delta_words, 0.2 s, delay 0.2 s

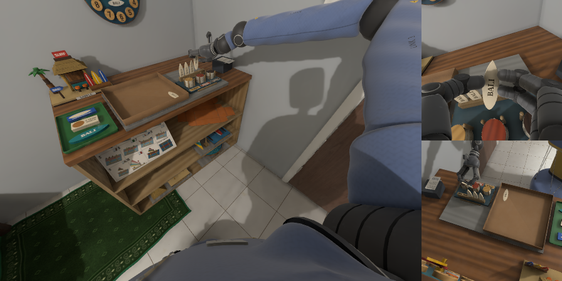R -91 301 960, -60 42 68, 80 30 52, 20, tips 0 -23 159, 15 18 160, -15 21 160. Base. Camera 456, 0 74 67, 100 0 0

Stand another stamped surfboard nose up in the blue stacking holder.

R right 6 down 15 away 55 tipaway 2 tipleft 2 close 15t500513492i500491495m500489495 B500500500
